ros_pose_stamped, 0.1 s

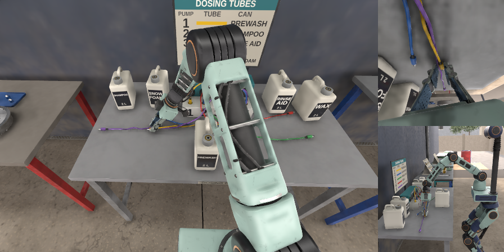R 557 325 809, 1 53 -85, -98 -17 -12, 19. Base. Camera -2 137 1450, 66 2 -75, 3 -100 0
pose: {position: {x: 0.5568, y: 0.3248, z: 0.8089}, orientation: {x: -0.747, y: 0.604, z: 0.169, w: 0.220}}
gripper: {position: 0.0192}
base: {forward: 0.0000, left: 0.0000, turn_left: 0.000}

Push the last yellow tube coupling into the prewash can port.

pose: {position: {x: 0.5567, y: 0.3247, z: 0.8093}, orientation: {x: -0.747, y: 0.604, z: 0.169, w: 0.220}}
gripper: {position: 0.0000}
